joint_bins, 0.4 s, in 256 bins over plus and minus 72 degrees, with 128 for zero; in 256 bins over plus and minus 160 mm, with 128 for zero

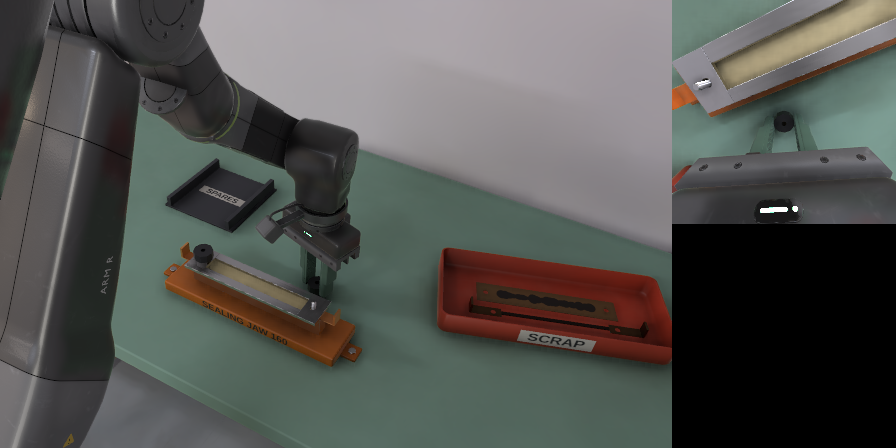R joints 53 41 88 0 51 20, 304 -431 21, 0 0 -100, 96 29 0, 27. Torso joints 373. Camera -251 -117 666, 66 -40 -64, -48 -88 6

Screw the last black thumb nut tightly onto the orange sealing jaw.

128 123 127 128 134 83 37 128
